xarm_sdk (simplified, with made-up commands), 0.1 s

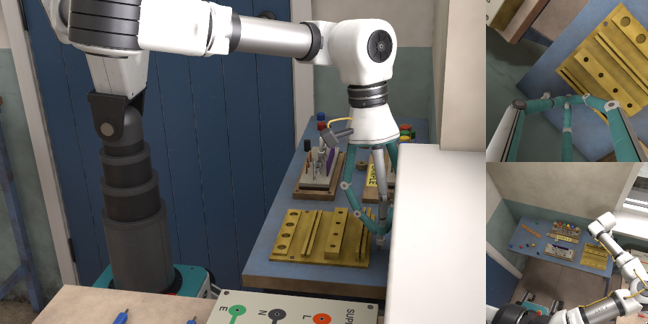R 626 -379 44, 11 -11 -99, -26 96 -14, 3, tips 0 -6 199, 7 4 200, -8 5 201. Base. Camera 668 -1287 569, -25 88 -41, 97 25 -7
arm.set_servo_cartesian([626.1, -379.0, 43.9, -172.1, 4.5, -164.4])
arm.set_gripper_position(14)
arm.move_thumb(0.0, -6.1, 199.4)
arm.move_index(6.8, 4.5, 200.5)
arm.move_middle(-7.7, 5.0, 201.2)
base.move(0.0, 0.0, 0.0)

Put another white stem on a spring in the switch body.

arm.set_servo_cartesian([625.3, -377.4, 51.3, -172.1, 4.5, -164.4])
arm.set_gripper_position(0)
arm.move_thumb(0.0, 1.9, 196.2)
arm.move_index(-2.7, -0.7, 196.7)
arm.move_middle(2.4, -1.5, 197.1)
base.move(0.1, 0.0, 0.0)
